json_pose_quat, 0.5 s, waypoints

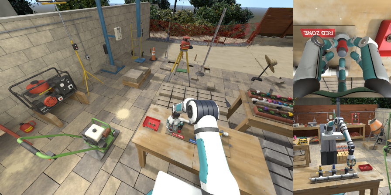R 626 214 74, 0 0 -100, 81 58 0, 46, tips 0 -31 146, 29 -9 147, 18 25 147, -18 25 147, -29 -10 147. Base. Camera 20 221 981, 67 28 -69, 39 -92 0
{"arm": {"position": [0.626, 0.214, 0.074], "rotation": [0.003, -0.457, -0.889, 0.000], "gripper": 0.046, "thumb": [0.000, -0.031, 0.146], "index": [0.029, -0.009, 0.147], "middle": [0.018, 0.025, 0.147], "ring": [-0.018, 0.025, 0.147], "little": [-0.029, -0.010, 0.147]}, "base": [0.000, 0.000, 0.000]}

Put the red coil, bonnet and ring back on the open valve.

{"arm": {"position": [0.626, 0.213, 0.049], "rotation": [0.001, -0.457, -0.889, -0.001], "gripper": 0.024, "thumb": [0.000, -0.020, 0.147], "index": [0.018, -0.006, 0.147], "middle": [0.011, 0.015, 0.147], "ring": [-0.011, 0.015, 0.147], "little": [-0.017, -0.005, 0.147]}}
